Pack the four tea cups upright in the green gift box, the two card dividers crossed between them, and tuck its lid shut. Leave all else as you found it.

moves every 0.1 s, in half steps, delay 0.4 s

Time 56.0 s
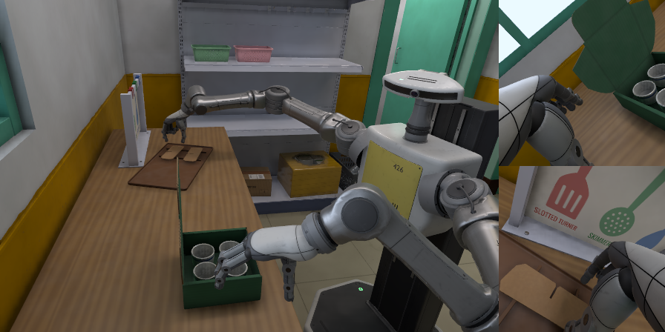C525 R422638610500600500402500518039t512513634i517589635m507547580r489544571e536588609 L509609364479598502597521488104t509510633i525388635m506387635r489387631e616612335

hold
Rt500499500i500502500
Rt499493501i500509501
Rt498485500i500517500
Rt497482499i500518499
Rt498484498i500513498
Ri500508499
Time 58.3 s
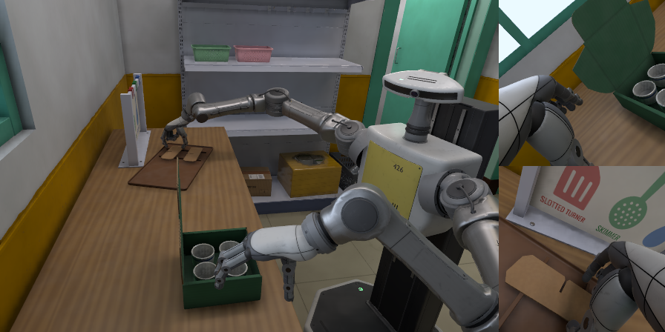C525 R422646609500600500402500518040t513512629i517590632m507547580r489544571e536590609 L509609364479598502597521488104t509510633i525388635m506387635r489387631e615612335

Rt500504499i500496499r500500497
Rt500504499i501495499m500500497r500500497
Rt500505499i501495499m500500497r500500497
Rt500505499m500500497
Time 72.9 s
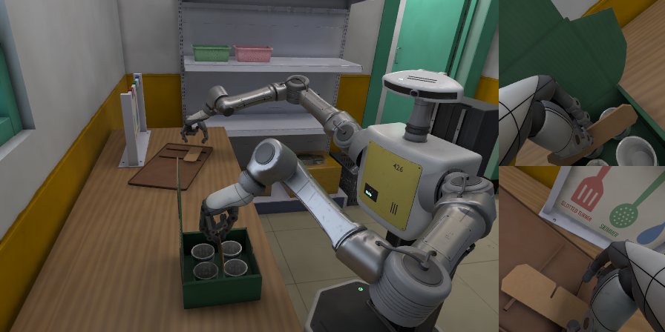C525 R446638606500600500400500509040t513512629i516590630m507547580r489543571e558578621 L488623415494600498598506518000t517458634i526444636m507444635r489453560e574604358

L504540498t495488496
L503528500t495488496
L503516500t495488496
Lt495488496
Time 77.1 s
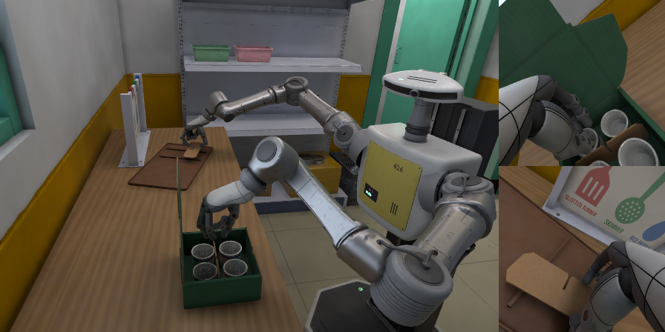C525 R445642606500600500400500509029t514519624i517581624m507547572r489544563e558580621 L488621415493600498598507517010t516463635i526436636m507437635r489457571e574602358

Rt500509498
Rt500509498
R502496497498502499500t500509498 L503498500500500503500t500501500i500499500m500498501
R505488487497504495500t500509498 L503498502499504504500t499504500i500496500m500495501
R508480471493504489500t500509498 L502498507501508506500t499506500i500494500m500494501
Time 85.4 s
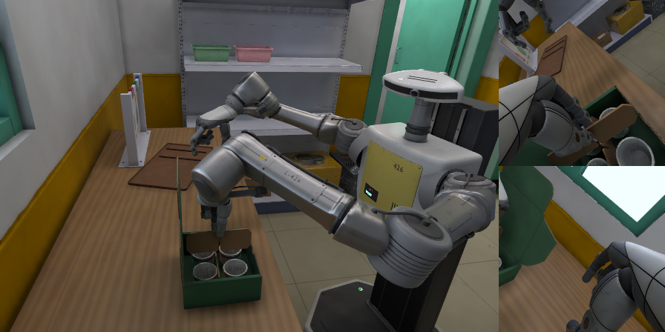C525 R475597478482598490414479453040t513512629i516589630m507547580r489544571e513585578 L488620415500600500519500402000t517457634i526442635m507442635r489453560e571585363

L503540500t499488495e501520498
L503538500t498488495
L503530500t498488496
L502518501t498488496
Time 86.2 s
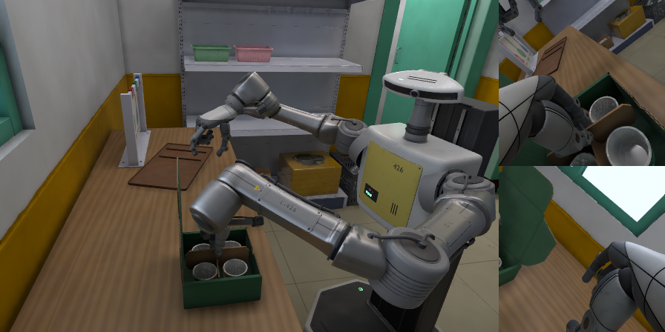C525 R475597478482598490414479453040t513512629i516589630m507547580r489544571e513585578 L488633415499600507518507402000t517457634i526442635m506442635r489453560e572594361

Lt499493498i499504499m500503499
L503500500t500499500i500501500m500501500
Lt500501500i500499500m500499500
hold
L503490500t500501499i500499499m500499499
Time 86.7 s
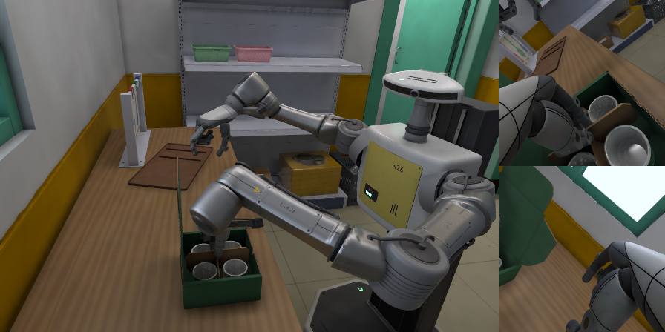C525 R475597478482598490414479453040t513512629i516589630m507547580r489544571e513585578 L488634415499600507518507402000t517457634i526442635m506442635r489453560e572595361

L503476500i500498500m500499500
L503466500497500500500t500503500i500496500m500497500
L502464497487500497500i500497500
L502472494478500496500i500497500m500497500r500502503
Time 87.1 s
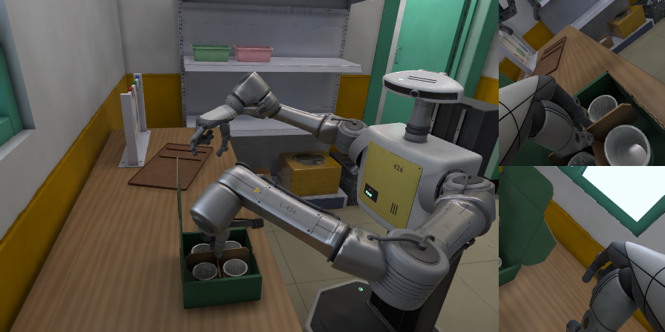C525 R475597478482598490414479453040t513512629i516589630m507547580r489544571e513585578 L488634415499600507518507402002t517459634i526441636m506441635r489453560e572595361

L502488494471500495500i500499500r500501505
L505504494475500496500t500501500r500501506
L505518497487500497500r500501506e491490511
Re500496500 L503528500r500501505e493508505
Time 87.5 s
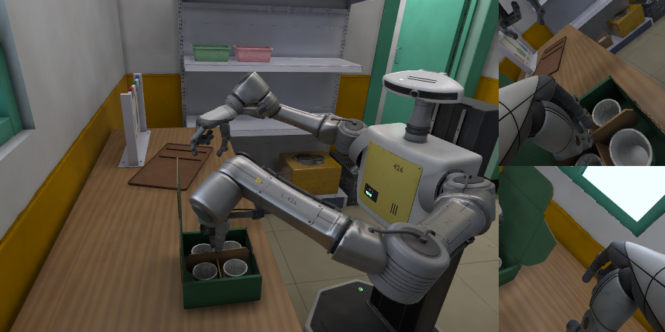C525 R475597477482598490414479453040t513512629i516589630m507547580r489544571e513585578 L488628414500600503518503402007t517461634i526438635m506438635r489453560e571591362

L501530498r500502504e497518500
L503528500r500501503
L503522500i500498501
L503516500
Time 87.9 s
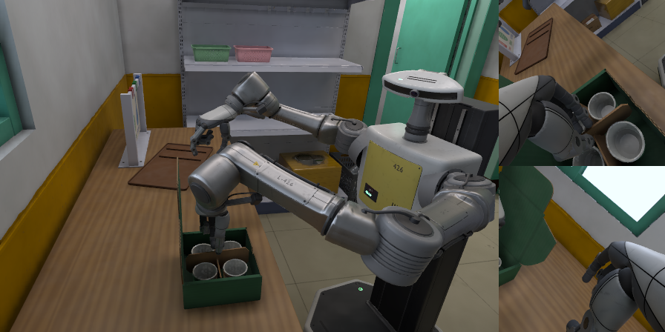C525 R475597478482598490414479453040t513512629i516589630m507547580r489544571e513585578 L488629412503599487518486403009t517462634i526437635m506437635r489455567e569586365

L503506500i500497501
L501496498m501499500
L501482498i501496501
L503460500i501497501
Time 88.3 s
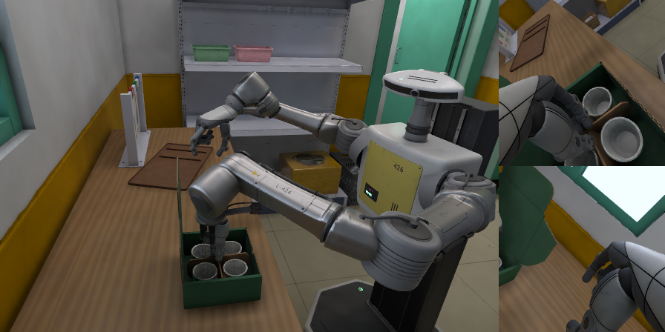C525 R475597478482598490414479453040t513512629i516589630m507547580r489544571e514584579 L488635412503599486517486403009t516462634i525438635m506437635r489457571e569589364

L503430500i500501500
L503424500
L503440502
L502464501
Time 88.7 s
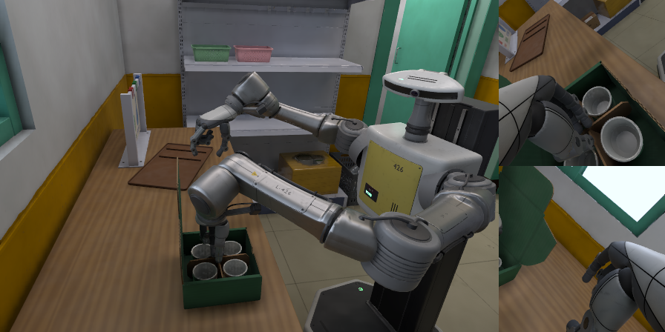C525 R475597478482598490414479453040t513512629i516589630m507547580r489544571e514584579 L488634412503599486517486403010t516462634i525435636m507436635r489456571e569588364

L503484500
hold
hold
B497501496
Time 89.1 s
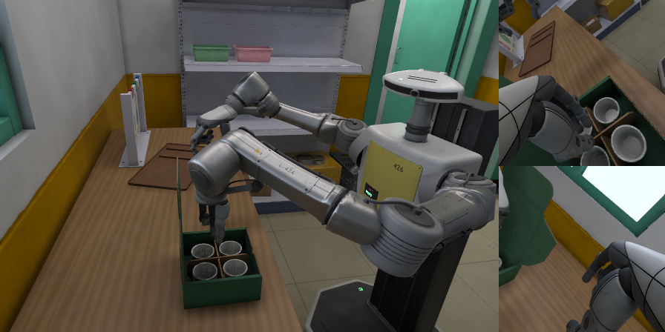C525 R475596478482598490414479453040t513512629i516589630m507547580r489544571e514584579 L488620413502599487518486403010t517462634i525436636m507436635r489456571e569582366

B489503483
B479505465
L508494503499500502500 B472507454
B470507454
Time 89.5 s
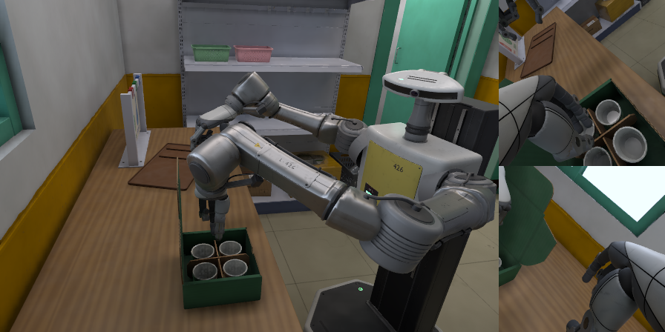C525 R475597478482598490414479453040t513512629i516589630m507547580r489544571e514584579 L488618413503599486518486403010t517462634i525436636m507436635r489456571e569581367

L503498500 B476506463
B488503480
hold
hold
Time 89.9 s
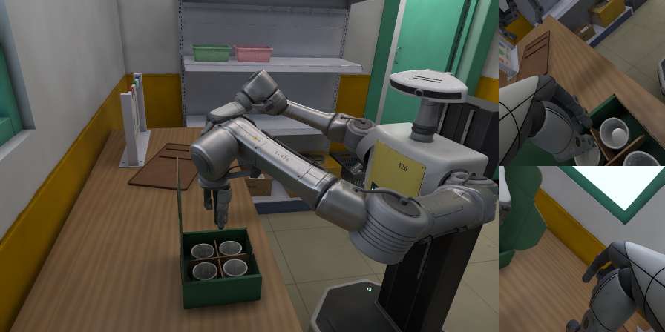C525 R483597494481598492410479461039t513512629i516589630m507547580r489544571e530584591 L490618428501599486509486401010t516462634i525436636m507436635r489456571e566581374

hold
hold
hold
hold
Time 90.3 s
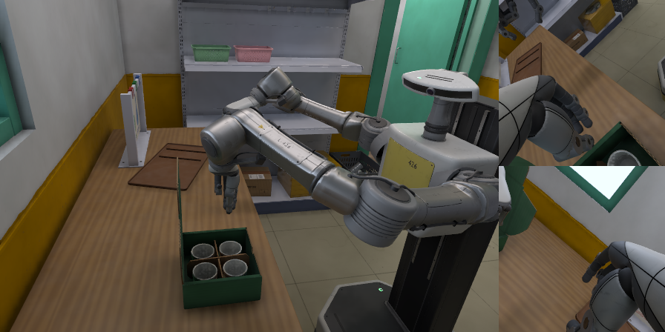C525 R490596506480598493408479467039t513512629i516589630m507547580r489544571e544584599 L493618439500599486502486401010t517462634i525436636m507436635r489456571e564581381

hold
hold
hold
hold
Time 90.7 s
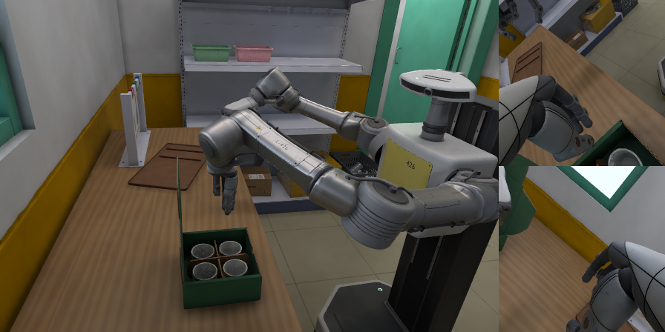C525 R490596506480598493408479467039t513512629i516589630m507547580r489544571e544584599 L492618439500599486502486401010t516462634i525436636m507436635r489456571e564581381

Rt500498501i500503502m500500503
Rt499493503i502509504m499502518
Rt497485504i505513505m498522542
Rt497482503i507515503m499546548
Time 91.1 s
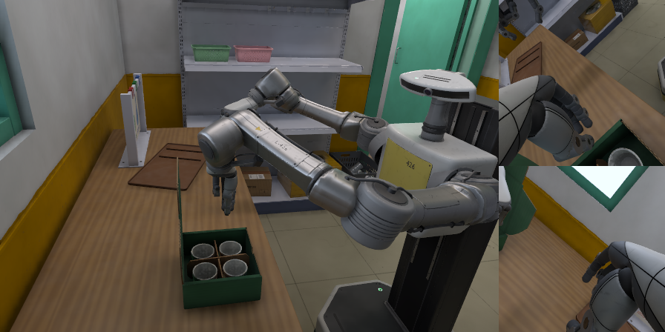C525 R490597505480598493408479467039t513512629i516589630m507547580r489544571e544584599 L492618439500599486502486401010t517462634i525436636m507436635r489456571e564581381

Rt497485501i506513501m501561536
Ri505508500m502540516
Ri503504499m502522502
Rm501509500
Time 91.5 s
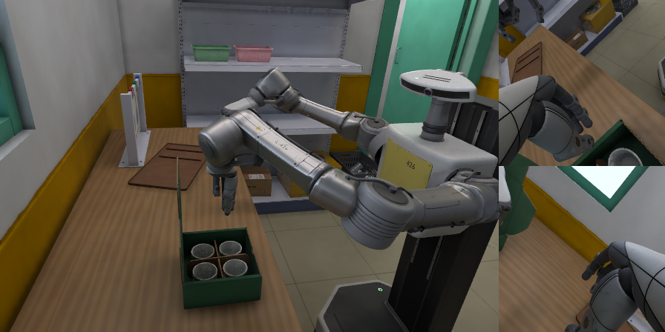C525 R490597505480598493408479467052t511505632i518598634m506549600r489544571e544584599 L492618439500599486502486401010t517462634i525436636m507436635r489456571e564581381

Rt500503500i500499500m500501499 Lt500502500i500499499m500499500
R500500497496502502500t501506501i500495501m500494500 L502496497504494501500t499505500i500495499m500495500
R497500495490506503500t501509501i500492501m500489500 L502494497509484505500t499506500i500494500m500494500
R485506483479510507500t502510500i500490500m500489500 L503484492518472506500
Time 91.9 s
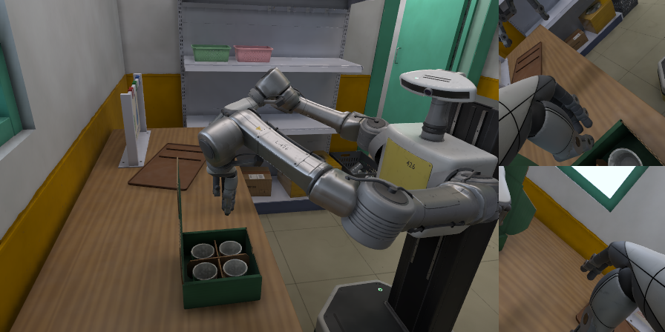C525 R490597505480598493408479467102t509490633i525611635m507606636r489544571e544584599 L492618439500599486502486401010t516462634i525436636m507436635r489456571e564581381

R469514468469514511500t502511500i500490500m500489500 L502472484524460509500
R457520454463516512500t502510500i500490500m500489500 L500462480528452509500
R451522446462518513500t502510500i500490500m500489500 L499456479528450509500
R449522445460522512500t502510500i500489500m500489500 L499446476530452511500e552492447
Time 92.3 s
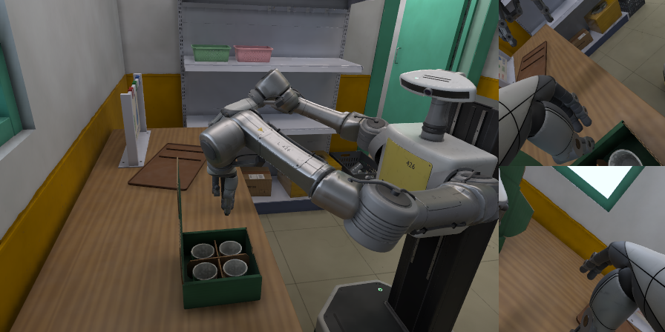C525 R489597505479597490407477470093t510496634i526607636m507604635r489544571e544585599 L492618439500599489508489401018t516466634i525433635m507432635r489456571e566582378

R454520446460524509500t502510500i500490500m500489500 L498442473530452511500e558486449
R460516448461526508500t502510500i500489500m500495500 L496438469529452512500
R464514449461528508500t502509500i500490500m500495500 L493434467527452511500
R467512451462530506500t500502500i500495500m500497500 L490432461528452509500
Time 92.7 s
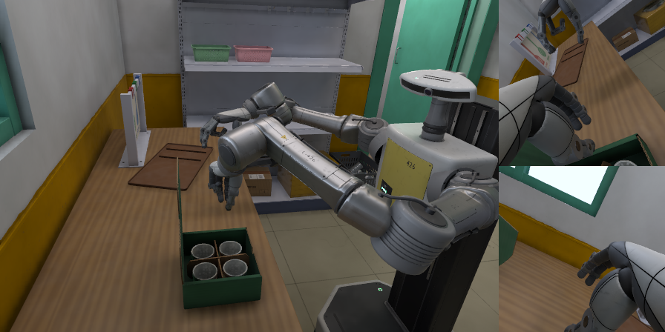C525 R480600495469590469407464488067t512509634i526594636m507590636r489544571e540597595 L491610436494600507540509409022t516468634i525431635m507430635r489456571e576582366

R470510454463530504500t500502500i500496500 L485430458529452512500
R475508457463530504500t500499500e484546426 L477430451529452512500
R478506460463530502500t500506499i500496499m500497499r500500499 L471432447529450512500
R480504461463532502500t500501500i500500499m500499500r500499500 L459440439526450513500
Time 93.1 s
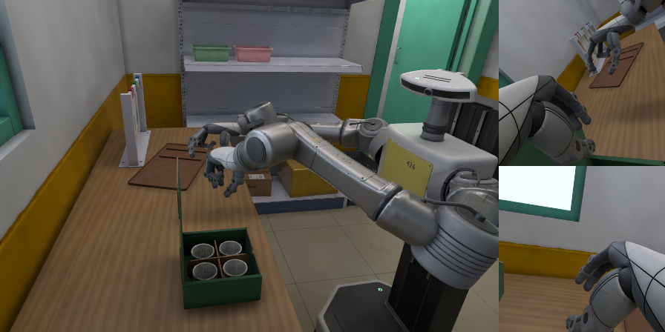C525 R470603483457576452410460517044t514521634i526581636m507580636r489544571e534612583 L489597430480595523568531433022t516468634i525431635m507430635r489456571e588578356

R482502461464532500500t500501500i500499500m500499500 L448450434526450513500
R484500462464530500500t500500501i500502500m500501500r500500501 L444470438526454513500
R484498462464530500500e498520415 L448494449521458512500
R486498463467532500500i500501500e501512414 L465514470514470508500
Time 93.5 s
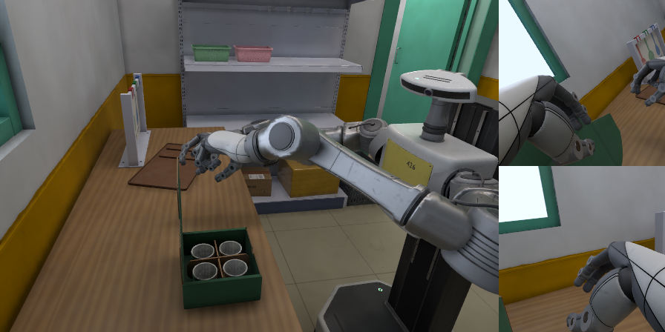C525 R463605473444561444418467547038t514522634i526577636m507577635r489544571e530622567 L483581420462587533583548471022t516468634i525431635m507430635r489456571e596576351

R487498465467530500500e504508417 L483528489506486505500
R489496471474522500500 L496532499
R493498479483514502500 L500528503500498500500
R496498492492508501500 L502516504
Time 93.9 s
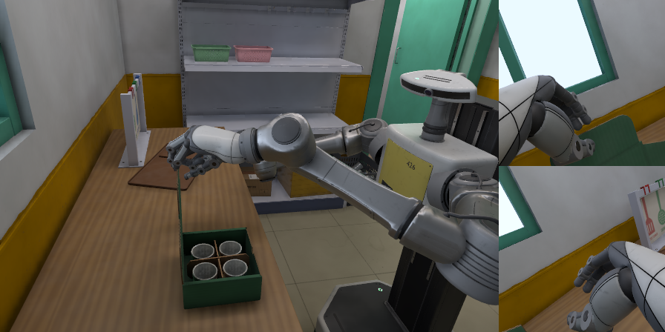C525 R458605464431545444432484571037t514524634i526577635m507577635r489543572e529629549 L471574407444577532582556508022t516468634i525431635m507430635r489456571e593581351

hold
L502500504
hold
hold
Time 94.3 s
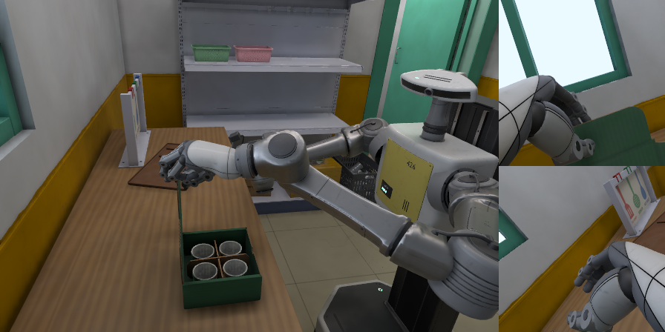C525 R455604458422535449445499584037t514524635i526577635m507577635r489543572e530630535 L469580405441575531580557515022t516468634i525431635m507430635r489456571e592587351

hold
L502496504
R501498506
hold
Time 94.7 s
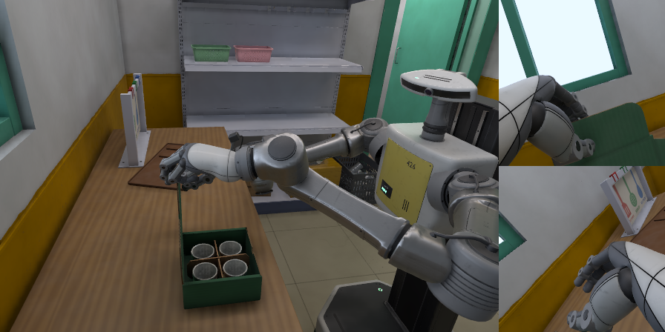C525 R454604457421535449446500584036t514524635i526577635m507577635r489543572e530630534 L469582405441575530580557516022t516468634i525431635m507430635r489456571e592588351

L502498504
hold
hold
L502500504497500513500t500498500i500503500m500503500
L506502505493500528500t501496500i500505500m500505500
